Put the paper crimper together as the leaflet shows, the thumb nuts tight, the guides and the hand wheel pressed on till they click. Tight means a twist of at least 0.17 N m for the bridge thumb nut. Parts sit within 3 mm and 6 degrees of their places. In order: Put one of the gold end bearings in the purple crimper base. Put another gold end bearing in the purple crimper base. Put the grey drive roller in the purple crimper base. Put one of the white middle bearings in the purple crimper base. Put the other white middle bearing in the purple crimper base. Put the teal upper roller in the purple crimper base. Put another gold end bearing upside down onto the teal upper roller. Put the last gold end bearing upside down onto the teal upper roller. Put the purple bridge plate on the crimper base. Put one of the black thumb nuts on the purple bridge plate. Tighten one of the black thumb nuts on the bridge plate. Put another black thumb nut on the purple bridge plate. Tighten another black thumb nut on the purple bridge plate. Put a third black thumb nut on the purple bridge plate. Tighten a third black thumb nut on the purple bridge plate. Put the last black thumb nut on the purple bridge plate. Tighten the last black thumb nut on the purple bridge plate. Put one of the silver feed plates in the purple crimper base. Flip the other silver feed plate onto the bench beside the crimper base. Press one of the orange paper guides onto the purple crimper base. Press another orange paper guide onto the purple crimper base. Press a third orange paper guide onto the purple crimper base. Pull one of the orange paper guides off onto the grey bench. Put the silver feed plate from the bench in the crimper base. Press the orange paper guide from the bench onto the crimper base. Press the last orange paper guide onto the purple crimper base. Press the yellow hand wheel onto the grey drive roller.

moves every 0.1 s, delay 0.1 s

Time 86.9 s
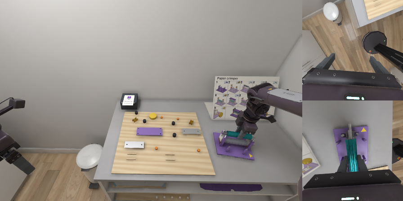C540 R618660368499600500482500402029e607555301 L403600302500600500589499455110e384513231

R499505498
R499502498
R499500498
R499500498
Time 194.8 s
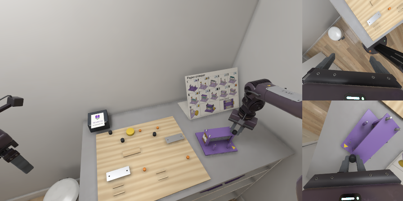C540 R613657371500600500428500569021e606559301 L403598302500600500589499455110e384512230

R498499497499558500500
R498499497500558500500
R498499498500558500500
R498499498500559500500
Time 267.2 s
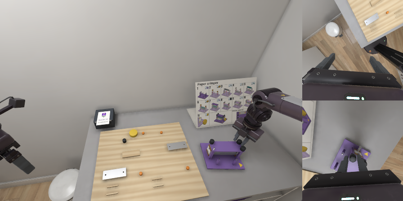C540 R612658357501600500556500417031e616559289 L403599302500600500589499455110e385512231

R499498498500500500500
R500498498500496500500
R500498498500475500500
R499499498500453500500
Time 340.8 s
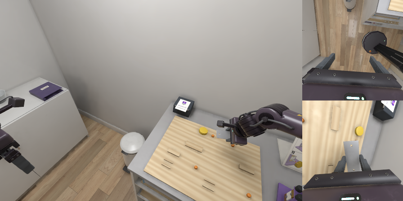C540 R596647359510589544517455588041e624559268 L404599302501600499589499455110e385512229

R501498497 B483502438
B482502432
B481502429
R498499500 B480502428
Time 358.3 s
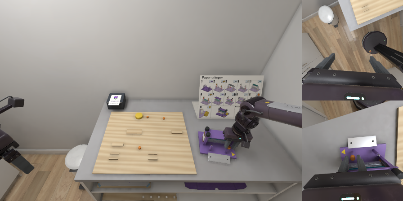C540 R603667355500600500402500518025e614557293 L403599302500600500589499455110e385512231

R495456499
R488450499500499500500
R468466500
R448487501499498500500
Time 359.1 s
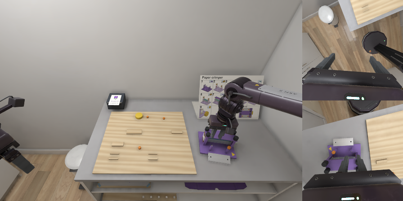C540 R576647357500600500401500513025e611553296 L403599302500600500589499455110e385512231

R440505501500498500500e467497533 L500499497
R440507502500497501500
R440509503500497501500
R440511502500498500500
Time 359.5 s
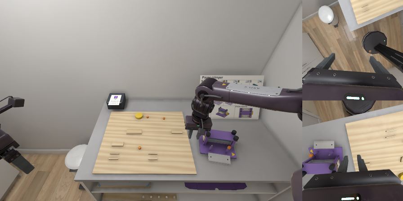C540 R550650358500600500400500510028e598552310 L403599302500600500589500455110e385512231

R441512502500498500500
R441513502500497500500
R442514502501497500500
R442514502501498501500e446511515
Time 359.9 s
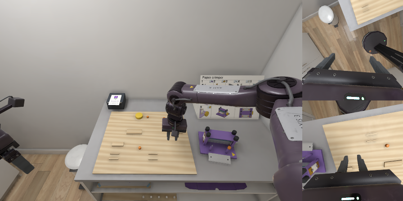C540 R523656360501600499400501506028e579556321 L404599302500600500589499455110e385512231

R442514502500498501500e443511510
R443515503500497500500e440513504
R445518503501497500500e437517500
R451521502501498500500e441518493
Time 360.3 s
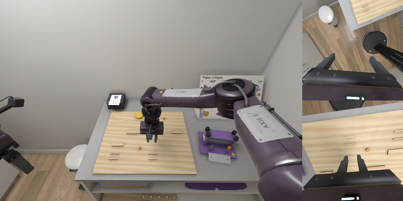C540 R498662361500600499400500503028e554561326 L404599302500600500589500455110e385512231

R471524500
R491524500
R503515499
R504504499
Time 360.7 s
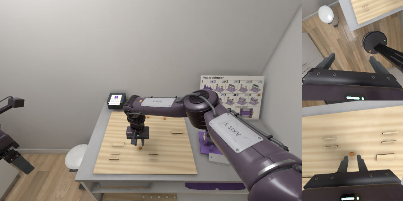C540 R484673362501600500400501501028e537569323 L404599302501600500589499455110e386512230

hold
hold
hold
hold
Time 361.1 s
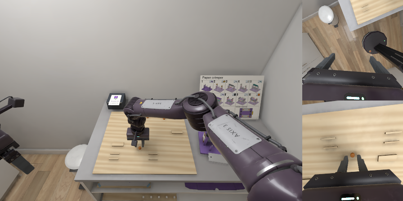C540 R484674362501600500400501501028e537570323 L404599302500600500589499455110e385512230

R502500498
R504500498
hold
hold
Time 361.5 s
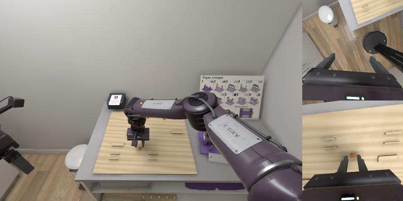C540 R484675362501600500400501501028e537570323 L404599302501600500589499455110e385512230

hold
hold
R501506500
R501512501500500501500
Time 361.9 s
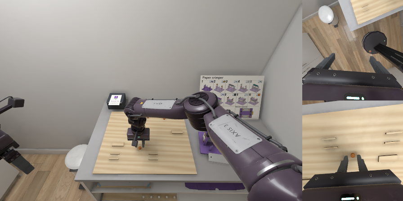C540 R484675362501600500400501501028e538570323 L404599302501600500589499455110e385512230

R502514500
R502512500
hold
R501501499
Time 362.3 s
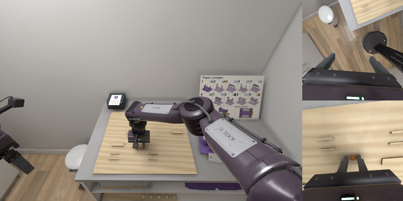C540 R484681363500600500400500501028e535573322 L404599302501600500589499455110e385512230

R501499499
R502499498500500500481
R502499499
hold
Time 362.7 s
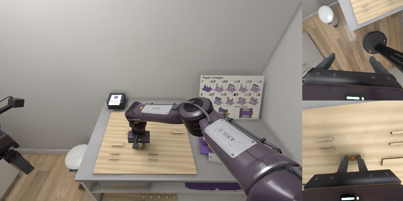C540 R484681363500600500400500501028e535574322 L404599302501600500589499455110e385512231

hold
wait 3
R502499498500500500494
hold
hold
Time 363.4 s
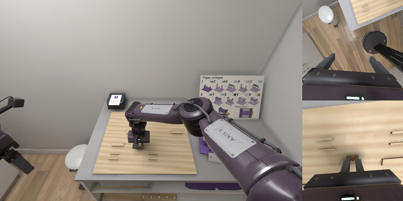C540 R484681363500600500400500501015e535574321 L404599302501600500589499455110e385512230

R501499499
hold
R502497499
R502486499
R504472499
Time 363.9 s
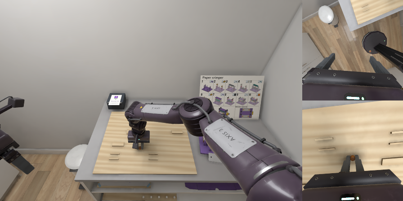C540 R485680363500600500400500501015e535574322 L404599302501600500589499455110e385512230

R514461500
R526457502
R540464504499501500500
R551473506499502500500
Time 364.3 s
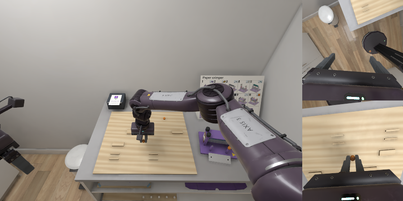C540 R492663364500600500400500501015e546564325 L404599302501600500589499455110e386512230

R556478507499503500500
R556480507e541484495
R555482506500502500500
R556483506500502500500
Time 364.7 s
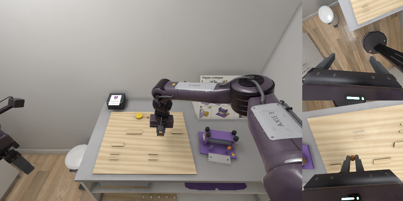C540 R515654367500600500400500504015e566557324 L404599302501600500589499455110e385513230

R557486507500502500500
R557488507500502500500
R557491507500502500500
R557493507500502500500
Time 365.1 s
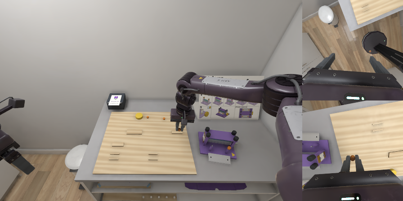C540 R540649371499600500400499508015e584553319 L404599302501600500589499455110e385512231

R558495507500503499500
R557496508500503499500
R557497507500502500500e514497490
R557498507500502500500e509497493
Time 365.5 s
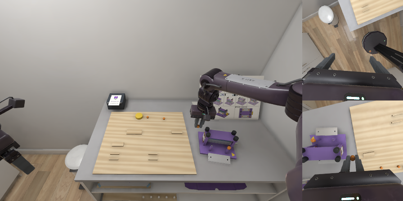C540 R565647374500600499401500511015e595552312 L403599302500600500589499455110e385512231

R557498507500502500500
R557499507500502499500
R557500507501503499500
R554502506
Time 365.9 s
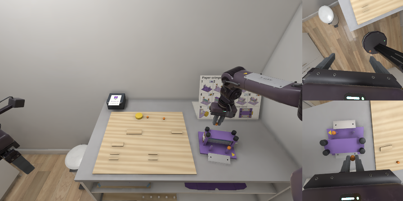C540 R591647378499600499401500514015e599552309 L403599302500600500589500455110e384512231

R543516504500502500500
R527530503
R512532501
R503526499501500499500
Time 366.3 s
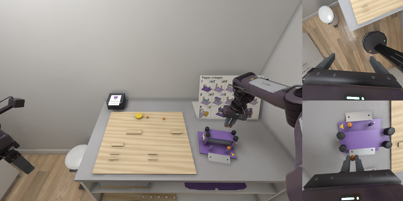C540 R607656380499600499401499517015e595557312 L403599302500600500589500455110e384512231

R499514498
hold
hold
hold
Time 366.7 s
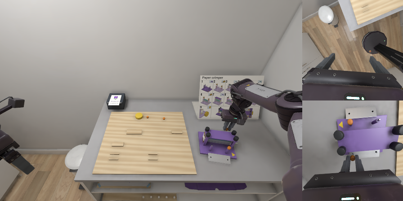C540 R608662380500600500401500517015e594561312 L403599302500600500589499455110e385512230

hold
hold
R498499498
R497498498
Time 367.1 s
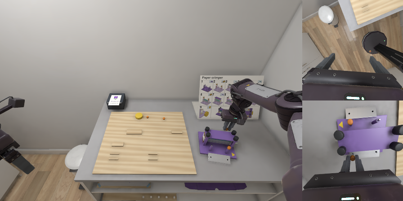C540 R608662380500600500401500517015e594561312 L403599302500600500589499455110e385512231

hold
hold
hold
hold
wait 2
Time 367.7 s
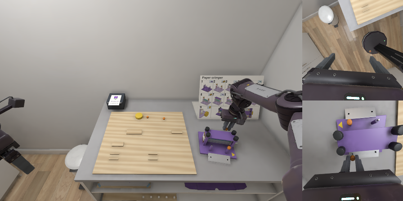C540 R607661381500600500401500517015e594561312 L403599302500600500589499455110e384512231

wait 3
R499504497
R499508497
R499507497
R499503498
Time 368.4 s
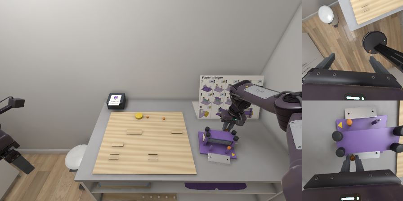C540 R607664380500600500401500517015e593562313 L403599302500600500589499455110e385512231

R499503498
R499504498
R499503498
R500501498
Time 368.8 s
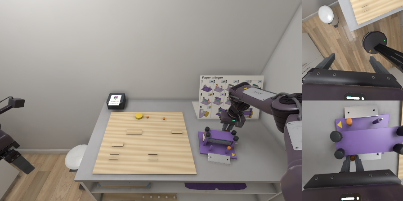C540 R607666380500600500401500517015e592564313 L403599302500600500589499455110e384512231

R500503498
R499506498
R499504497
hold
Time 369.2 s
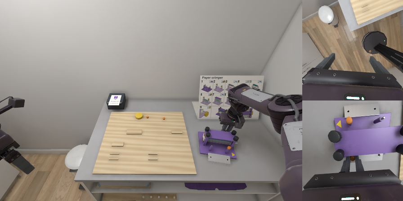C540 R607668380500600500401500517015e591565314 L403599302500600500589499455110e385512231

R499500497
hold
hold
R499502497
R499504497
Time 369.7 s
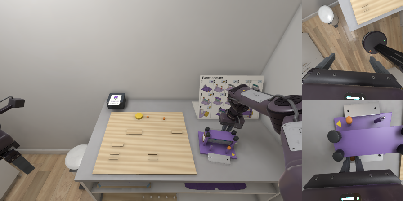C540 R607668381500600500401500517015e591565314 L403599302500600500589499455110e385512231

R499506497
R499508497
hold
hold
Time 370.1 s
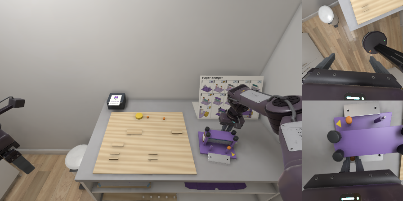C540 R608668381500600501401500517015e591566315 L403599302501600500589499455110e385512232

R499504497
R499500497
R499497497
R499495497
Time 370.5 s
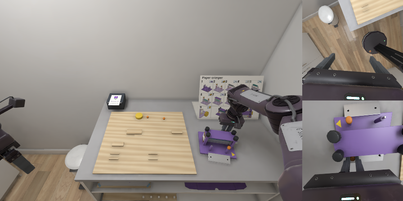C540 R607668381500600500401500517015e591566314 L403599302500600500589499455110e385512231

hold
hold
R499495497500500500510
hold
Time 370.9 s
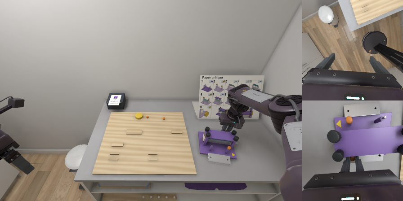C540 R607668380500600500401500517015e592565313 L403599302500600500589499455110e384512230

hold
hold
hold
hold
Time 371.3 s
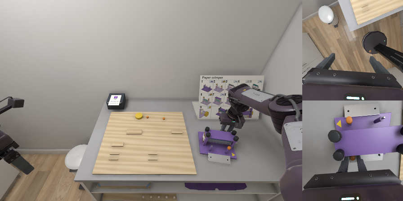C540 R607667380500600500401500517025e592565313 L403599302500600500589499455110e384512230

R499497498
R499486499
R499470498
R495456495500498500500
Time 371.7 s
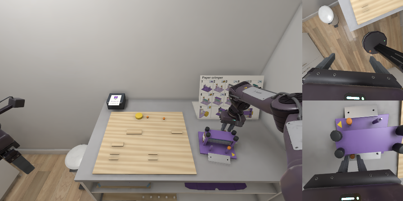C540 R607663380500600500401500517025e592563313 L403599302500600500589499455110e385512230

R487450490500495500504
R471467480500487500500e520478483
R458490473500480500505e518488484
R460501475500481500500
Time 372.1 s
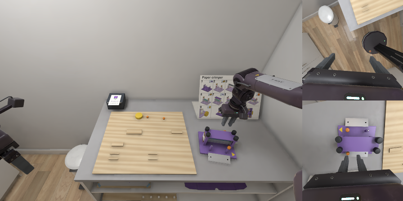C540 R598647375500600500400500503029e602552306 L403599302500600500589499455110e384512231

R470501483500486500500
R484501491499493500500
R495500496
hold
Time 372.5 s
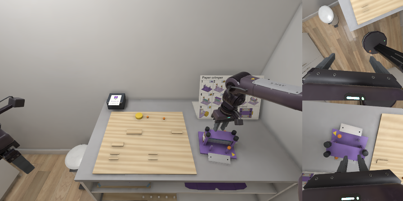C540 R588648369500600500401500485030e606551302 L403599302500600500589499455110e385512231

hold
hold
hold
B502501502
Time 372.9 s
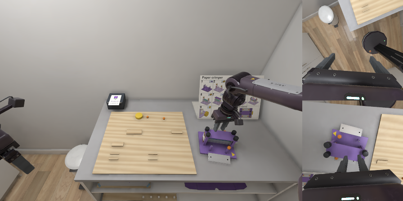C540 R588648369500600499401500486030e606551302 L403599302500600500589500455110e385512231

B508502510
B517505520
B526508530
B534511538
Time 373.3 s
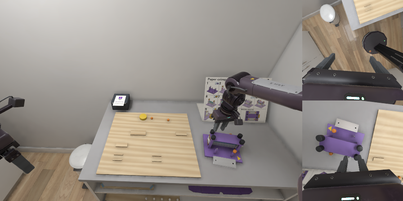C539 R587648370499600500401499486030e606551302 L403598303500600500589500455110e384512233

B539513544
B542514548
B543515550
B543514550
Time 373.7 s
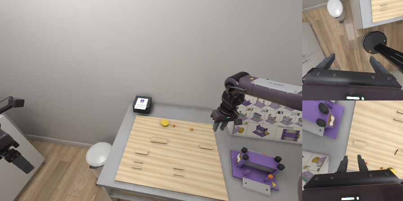C540 R588649369500600499401500486030e609551298 L403599302501600499589499455110e386512231

B541514548
B536512543
B530510536
B524507528
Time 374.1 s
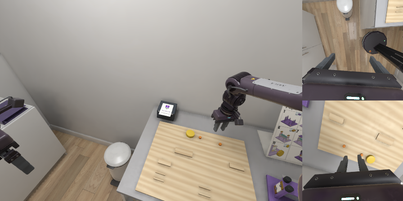C540 R588648369500600499401500486030e609551299 L404599301501600499589499455110e386512230

B516505518
hold
hold
hold
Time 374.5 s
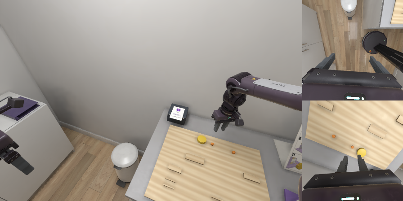C540 R589648368500600499401500486030e608551301 L404599301501600500589499455110e386512229

hold
hold
hold
hold
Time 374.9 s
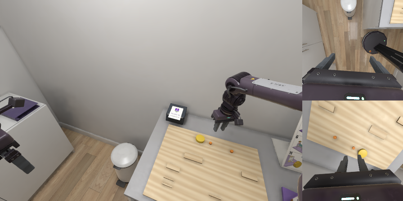C540 R588648369500600499401500486030e605551303 L403599302500600500589500455110e384512231

hold
hold
hold
R500513499
